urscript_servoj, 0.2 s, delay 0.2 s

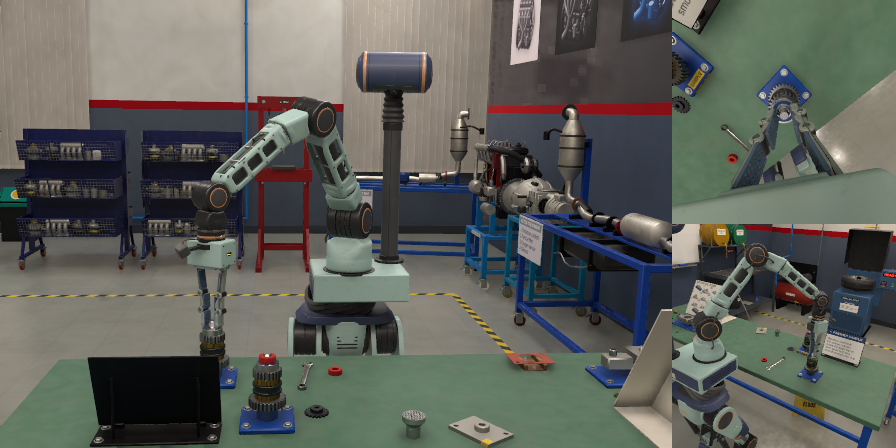R joints 30 32 -19 96 13 54 -23, 401 -359 155, 1 0 -100, -51 -86 0, 23. Torso joints 392. Base. Camera 1978 -226 628, -98 9 -16, 9 100 2
servoj([0.5258, 0.5598, -0.3304, 1.6751, 0.2215, 0.9398, -0.4060])
rq_move(212)
set_torso([0.392])
set_base([0.000, 0.000, 0.0000])

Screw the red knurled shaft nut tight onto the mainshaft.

servoj([0.5213, 0.4788, -0.2933, 1.7077, 0.1690, 0.9764, -0.5505])
rq_move(151)
